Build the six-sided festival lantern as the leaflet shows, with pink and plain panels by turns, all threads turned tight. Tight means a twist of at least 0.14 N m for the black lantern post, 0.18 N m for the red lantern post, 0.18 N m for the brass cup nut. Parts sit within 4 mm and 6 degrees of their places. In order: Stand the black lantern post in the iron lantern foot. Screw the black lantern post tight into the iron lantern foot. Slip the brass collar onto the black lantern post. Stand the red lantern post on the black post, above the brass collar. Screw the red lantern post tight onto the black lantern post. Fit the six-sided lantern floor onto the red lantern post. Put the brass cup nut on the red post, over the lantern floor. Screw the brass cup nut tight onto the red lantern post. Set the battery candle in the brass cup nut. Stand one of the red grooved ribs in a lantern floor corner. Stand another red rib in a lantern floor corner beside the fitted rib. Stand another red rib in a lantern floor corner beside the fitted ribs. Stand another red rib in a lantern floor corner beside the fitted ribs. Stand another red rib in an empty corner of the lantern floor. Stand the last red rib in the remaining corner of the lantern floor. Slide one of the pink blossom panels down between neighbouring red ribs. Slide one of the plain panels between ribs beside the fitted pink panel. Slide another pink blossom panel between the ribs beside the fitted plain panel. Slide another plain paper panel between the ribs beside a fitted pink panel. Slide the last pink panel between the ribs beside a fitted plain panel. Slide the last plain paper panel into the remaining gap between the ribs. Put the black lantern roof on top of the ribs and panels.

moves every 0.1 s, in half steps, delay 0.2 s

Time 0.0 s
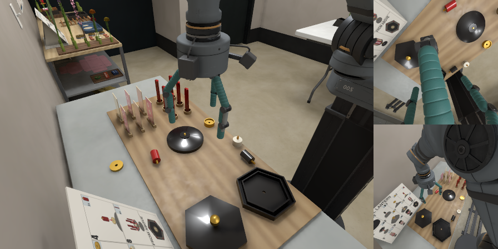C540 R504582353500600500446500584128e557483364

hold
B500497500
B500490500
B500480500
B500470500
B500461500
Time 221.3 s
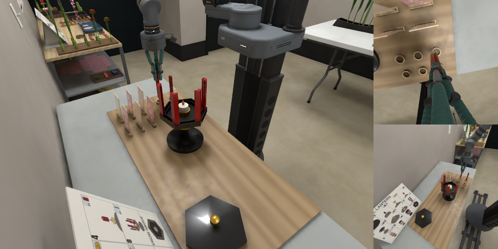C540 R460607471499600500408500539011e490489496

R551416436500470498500
R551420434500468498500
R554426429502468498500
R561442420502470498500
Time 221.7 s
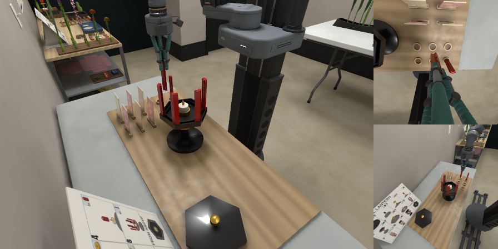C540 R469591460499600500402499521011e498481495

R566458413500470500500
R570476411500468500500e523506452
R570488411500470500500
R561498420500474498500
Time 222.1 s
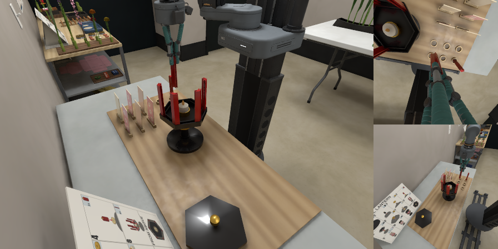C540 R484579440499600500400499495011e507478487

R549502434498480498500
R532510457498486498500
R517512479
R507510493
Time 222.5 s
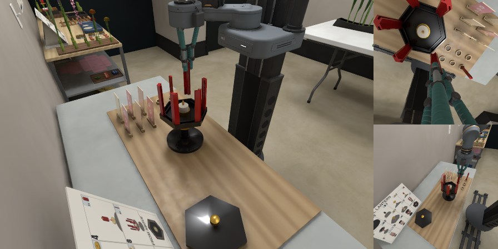C540 R494579427500600501402500481011e509479478

hold
hold
hold
R500508500
R500516498
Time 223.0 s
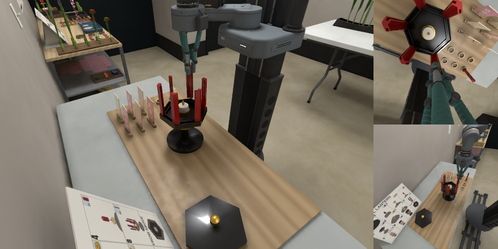C540 R496581425500600500402500479011e510480475

R500522498
R502522502
R502520502
R500516502
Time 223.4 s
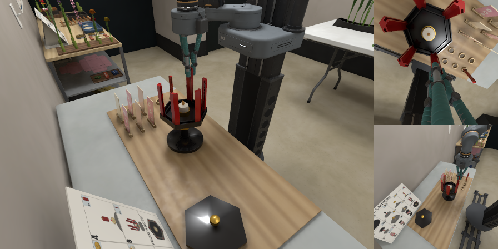C540 R496584425500600500402500479011e509482474

R500510502
hold
R500502500
hold
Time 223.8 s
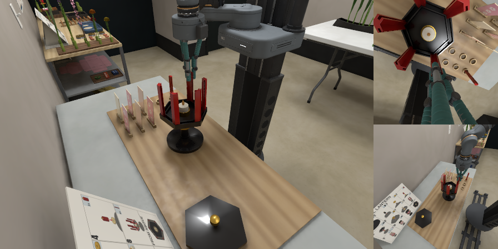C540 R496587425500600500402500479011e509482473

R500502500502498500512
hold
R500502500500500500500
hold
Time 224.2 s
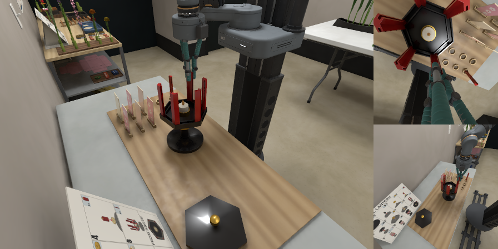C540 R496587425500600500402500479012e509482473

hold
hold
hold
hold
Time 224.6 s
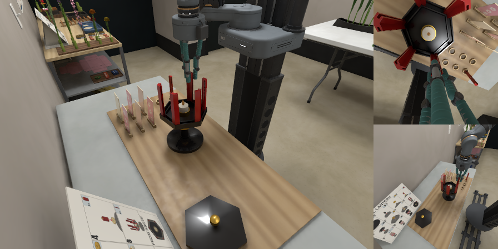C540 R496587425500600500402500479024e509482473

hold
hold
R500488500500500500512
R500472500
R500448500500504500500
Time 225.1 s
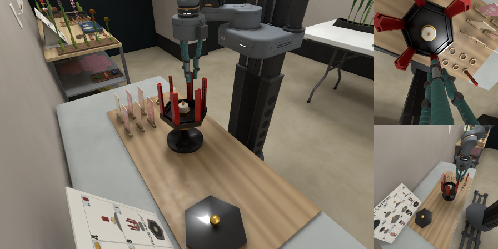C540 R496586425500600500402500479025e509482473

R497430505500508500500
R486428530500516500500
R475438562502524500500
R465462590502528500500
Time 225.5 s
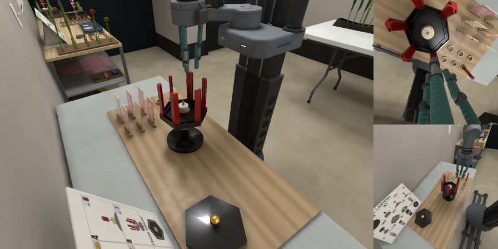C540 R495573427500600499401500485036e510477480

R457488605500528500500
R456514610502526500500
R457532605502526500500
R462554595502526500500
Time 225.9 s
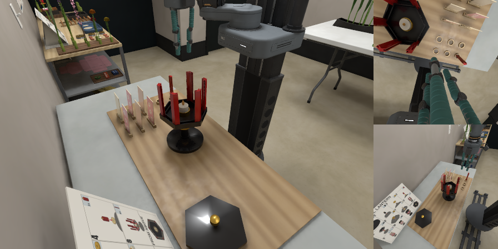C540 R487570448500600499400500505036e511473497

R465570588502526500500
R467582580502526500500e479520519
R470588573500526500500
R472592571500524502500
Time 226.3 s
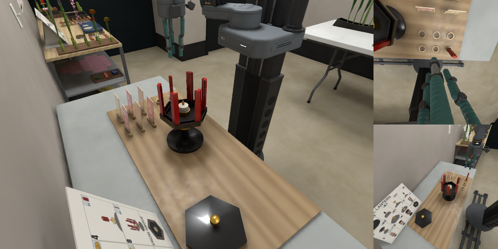C540 R480582466500600500402500522036e509473503

R472588569500524502500
R475578560500520502500
R481564549500516502500
R488546530500510502500
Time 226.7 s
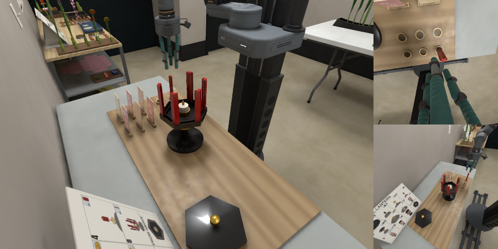C540 R474601481501600500408500539036e502480504

R494530513500506500500
R499516504
hold
hold
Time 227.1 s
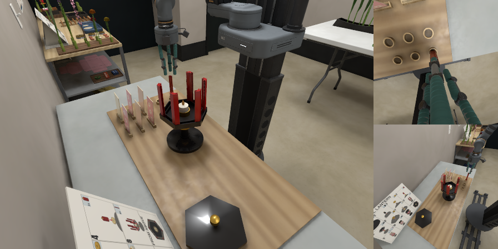C540 R472610486501600500411500545036e495486504

hold
R502508498
R504520497
R504534499
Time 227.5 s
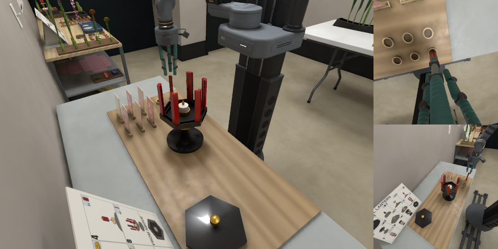C540 R472611486500600500411500545036e495486504

R502544500
R500540500
R500526500
R500512500
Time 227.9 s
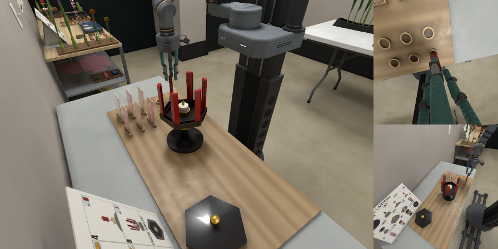C540 R473619486501600501411500545036e491491500

hold
hold
R500500500498500502464
hold
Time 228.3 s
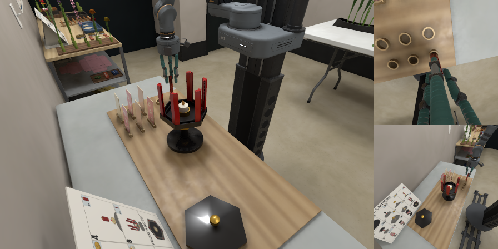C540 R473621486500600500411500545036e490493500

R500500500500502500500
R500500500
hold
hold
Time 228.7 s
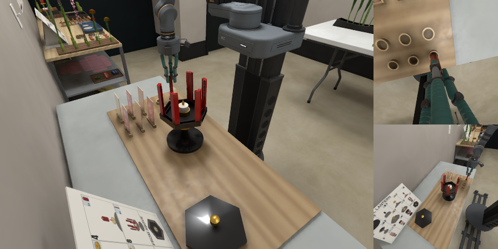C540 R473621486500600500411500546016e490492500

hold
hold
hold
hold
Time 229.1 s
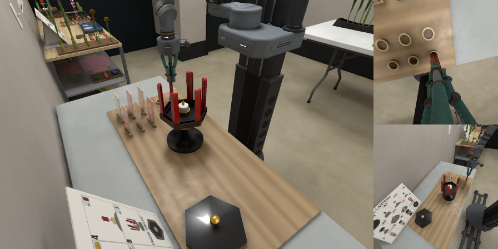C540 R473621486500600500411500546012e490492500

hold
hold
R500488500
R500476498500498500500
R501458490500490500500
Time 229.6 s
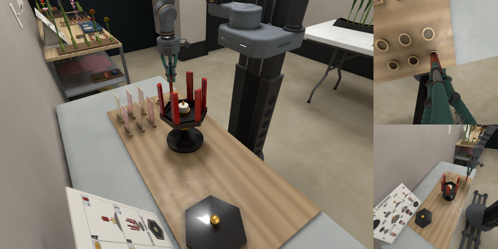C540 R473620486500600500411500546011e491492500

R503444477500480500500
R502436461502464500500e533466501
R504434445502452500500
R505434437500446498500
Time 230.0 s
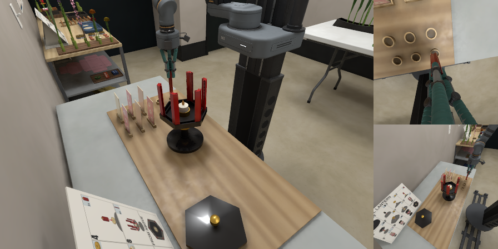C540 R473610483499600500407500536011e496485502

R504434435500442498500
R504434435500442500500
R505434437500442500500
R504438435500442500500
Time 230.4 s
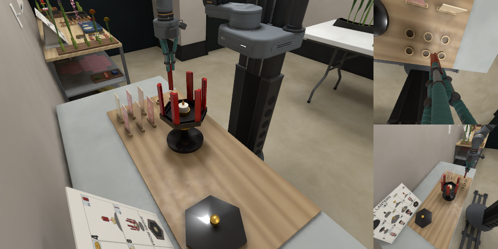C540 R474596470500600500400500496011e502479500

R504442431502442500500
R505454422502442500500
R506464416500440500500
R505478414500440500500
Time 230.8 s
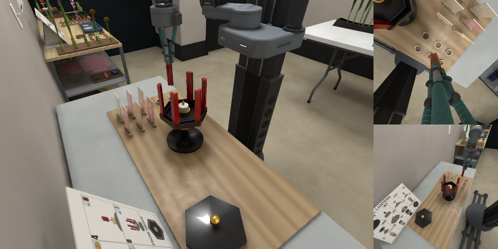C540 R474583456500600500411500455011e503477494

R505488410498442500500
R507496410498444500500
R507500412500446500500
R505502422500452502500
